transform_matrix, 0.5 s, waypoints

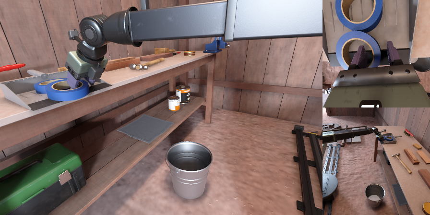R 885 235 812, 66 5 -75, 8 -100 0, 51. Camera 382 506 923, 54 -74 -39, -82 -57 -6
matrix: 0.744 0.078 0.664 0.885 0.058 -0.997 0.052 0.235 0.666 -0.001 -0.746 0.812; gripper: 0.051

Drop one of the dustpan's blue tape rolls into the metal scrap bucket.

matrix: 0.744 0.078 0.664 0.885 0.058 -0.997 0.052 0.235 0.666 0.000 -0.746 0.813; gripper: 0.005
